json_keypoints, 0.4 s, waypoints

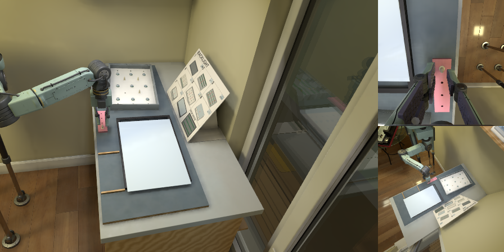R 684 -185 68, 0 0 -100, -100 -6 0, 21. Base. Camera 739 -1239 913, 24 74 -63, 97 -20 13
{"arm": {"points": [684.6, -185.5, 187.7, 704.8, -183.9, 67.7, 664.2, -186.3, 67.7]}, "base": [0.0, 0.0, 0.000]}

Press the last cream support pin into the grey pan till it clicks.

{"arm": {"points": [683.7, -190.1, 185.2, 703.9, -188.5, 65.2, 663.3, -191.2, 65.2]}, "base": [0.1, -0.1, 0.000]}
